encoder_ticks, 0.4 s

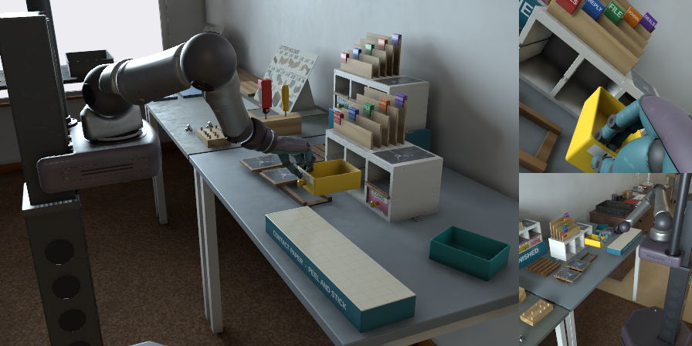R joints 64 74 57 129 7 -51 -69, 518 -34 119, 36 -1 -93, 93 1 36, 0, tips 15 39 124, 24 53 125, 6 53 125, -10 42 56, -22 42 51. Torso joints 717. Base. Camera -43 -1217 630, 33 87 -36, 93 -36 -3
2777,2892,2696,3515,2129,1464,1267,0,15,39,124,24,53,125,6,53,125,-10,42,56,-22,42,51,717,0,0,2048

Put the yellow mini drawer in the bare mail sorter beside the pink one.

2723,2963,2660,3475,2012,1493,1235,0,17,52,119,22,45,123,5,44,120,-11,43,56,-21,42,51,715,0,0,2048
